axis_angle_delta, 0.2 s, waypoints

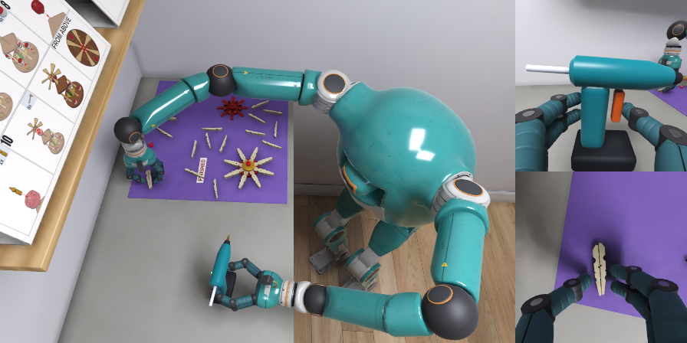R 639 -419 23, 0 0 -100, -95 33 0, 22, tips 0 -20 145, 12 19 146, -12 19 146. L 630 28 115, 67 -74 -8, -74 -67 -1, 46, tips 0 33 146, 12 -31 147, -12 -31 147. Base. Camera 742 356 1067, -32 -47 -82, -82 57 -1

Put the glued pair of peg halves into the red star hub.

right position: 0.0 0.0 -0.7; rotation: -0.40 -0.90 -0.16 0.1; gripper: 1.5; thumb: 0.0 0.4 0.0; index: 0.0 -0.4 0.0; middle: 0.0 -0.5 0.0
left position: 0.0 0.0 0.1; rotation: -0.89 -0.45 0.00 0.1; gripper: 3.1; thumb: 0.0 -0.6 -0.1; index: 0.0 0.4 -0.1; middle: 0.0 0.4 -0.1
base: 0.0 0.0 0.0
